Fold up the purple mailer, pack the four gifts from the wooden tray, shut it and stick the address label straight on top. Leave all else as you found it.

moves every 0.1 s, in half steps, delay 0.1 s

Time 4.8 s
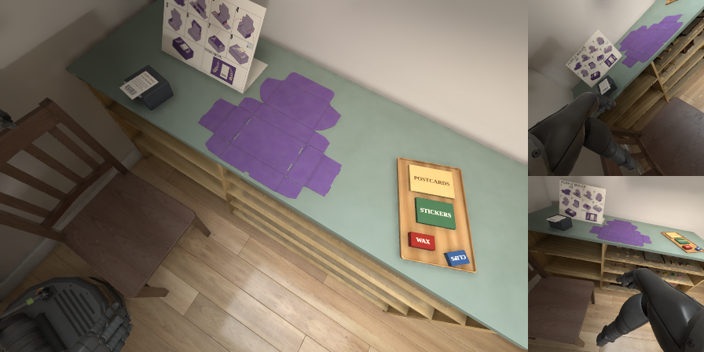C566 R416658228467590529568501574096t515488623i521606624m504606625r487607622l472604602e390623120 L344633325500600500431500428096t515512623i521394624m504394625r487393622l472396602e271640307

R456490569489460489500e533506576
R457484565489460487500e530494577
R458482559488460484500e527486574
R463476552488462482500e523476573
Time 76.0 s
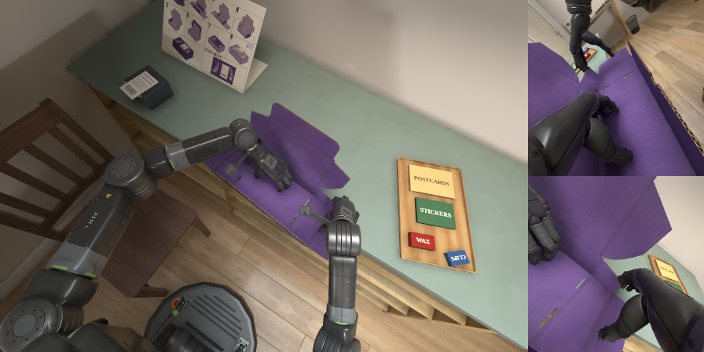C566 R558690297496600503553500585088t515495624i523597626m504598625r487599622l472599605e553687211 L513698328501600499412501547076t515502624i522414626m504407625r488406621l473405607e424652310

Ri499500500
hold
hold
R505496497500504500500t500505501i500498500m500497500r500498500l500499500
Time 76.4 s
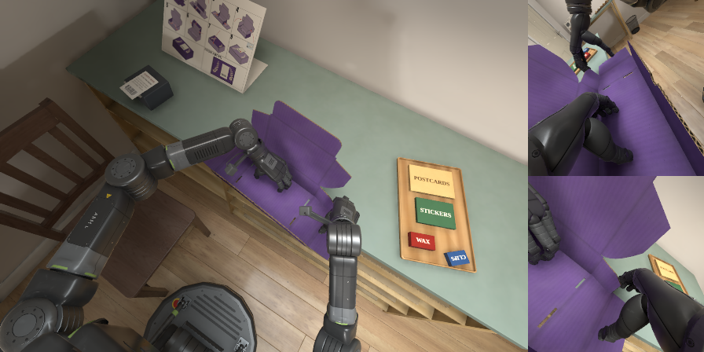C566 R558690297496600503553500585089t515495624i521599626m504598625r487599622l472599605e553687211 L513698328501600499412501547076t515502624i522414626m504407625r488406621l473405607e424652310

R508490494500508500500t500511501i500492500m500491500r500492500l500495502
R512480487500512500500t500513500i500489500m500488500r500489500l500494503
R509470482501514498500t500511500i500489500m500488500r500489500l500499501
R497456472501512496500t500509500i500489500m500494500r500489500l500497501
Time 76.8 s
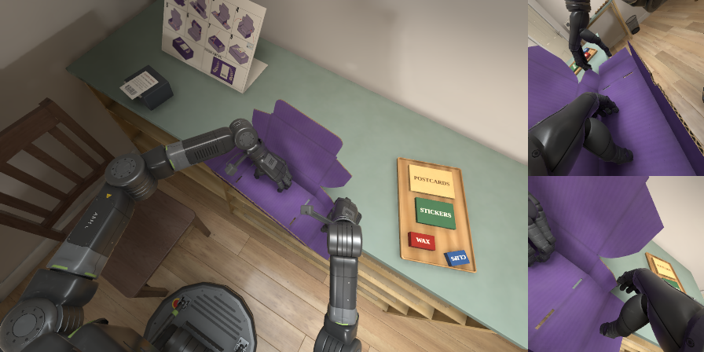C566 R559688296496600503557500582071t515505625i521591626m504590625r487591622l472595607e554687211 L513698328501600499412502547076t515502624i522414626m504407625r488406621l473405607e424652310

R483448466500508494500t500504500i500496500m500495500r500495500l500492502
R465444463500506494500t500503500i500496500m500496500r500496500l500491502
R449448467500502492500t500500499i500499500m500499500l500492501
R429460480500500492500t500505500i500496500m500499500l500495500e495482524
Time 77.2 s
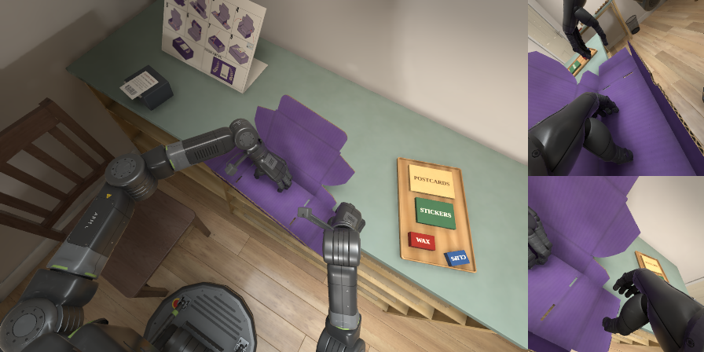C566 R557679290500600504563497578054t515512625i521582626m504582625r487582622l472587609e555684212 L514698328501600499412501547076t515502624i522414626m504408625r488406621l473405607e424652310

R414472497502500494500t500499500i500499500e508462523
R401484512t500505500i500497500m500497500e516442525
R397494519502500499500t500499500i500501500m500499500e514434531
R392500522502498499500i500501500e503434540
